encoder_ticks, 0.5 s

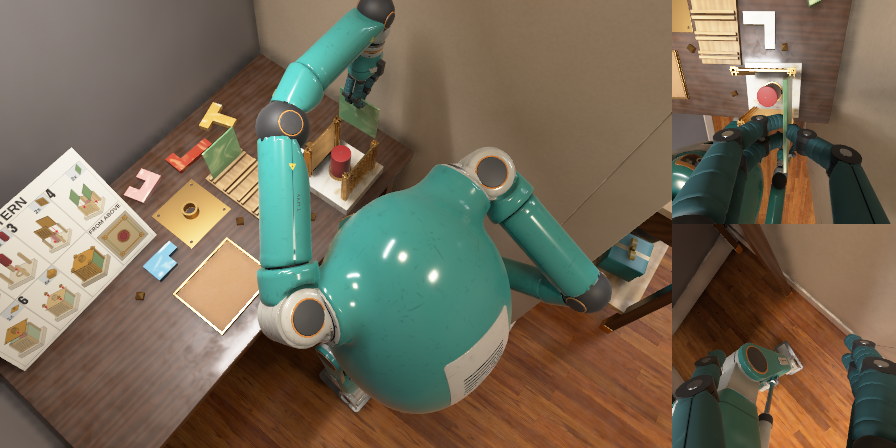R joints -52 12 -14 124 -4 -26 134, 36 -259 577, 40 -1 -91, -54 -81 -23, 126, tips 0 -75 146, 12 74 147, -12 74 147. L joints 147 3 -82 53 -58 98 0, 367 -216 1081, 0 9 -100, 15 -99 -9, 0, tips 0 9 144, 12 -6 145, -12 -5 146. Torso joints 420. Base. Camera -144 363 2012, 30 -31 -90, -68 -74 3
1453,2183,1890,3457,2004,1750,3578,126,0,-75,146,12,74,147,-12,74,147,3725,2082,1120,2646,1389,3167,2048,0,0,9,144,12,-6,145,-12,-5,146,420,0,0,2048

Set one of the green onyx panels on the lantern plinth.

1453,2183,1890,3457,2003,1749,3578,126,0,-75,146,12,74,147,-12,74,147,3709,2086,1116,2661,1382,3152,2039,0,0,-16,128,12,10,138,-12,18,132,420,0,0,2048
